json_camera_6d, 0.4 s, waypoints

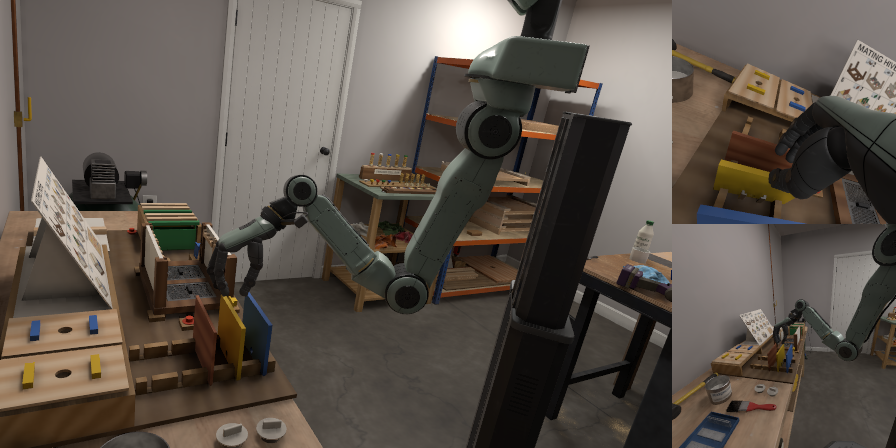R -224 141 1068, -14 98 12, -95 -10 -30, 22, tips 19 36 149, 27 76 150, 5 76 150, -16 78 146. Base. Camera 679, 15 -94 -29
{"arm": {"position": [-0.224, 0.141, 1.068], "rotation": [0.281, 0.154, -0.947, -0.950, -0.096, -0.297], "gripper": 0.022, "thumb": [0.019, 0.036, 0.149], "index": [0.027, 0.076, 0.150], "middle": [0.005, 0.076, 0.150], "ring": [-0.016, 0.078, 0.146]}, "base": [0.000, 0.000, 0.000]}

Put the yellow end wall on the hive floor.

{"arm": {"position": [-0.227, 0.162, 1.073], "rotation": [0.549, 0.225, -0.805, -0.827, 0.009, -0.562], "gripper": 0.022, "thumb": [0.020, 0.036, 0.149], "index": [0.027, 0.076, 0.150], "middle": [0.005, 0.076, 0.150], "ring": [-0.016, 0.077, 0.146]}, "base": [0.000, 0.000, 0.000]}
